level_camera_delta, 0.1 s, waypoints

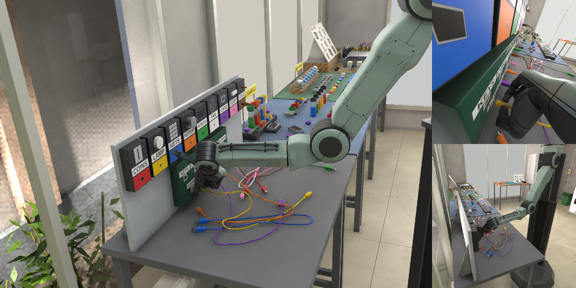R -106 654 1235, -37 91 19, 46 0 89, 0, tips 23 41 128, 25 67 130, 8 54 75, -14 52 67. Base. Camera 1550, -3 36 93, 100 8 0

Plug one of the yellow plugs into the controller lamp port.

R497500501500500500499t502509497i501490494m500500500r500500500 B500500500
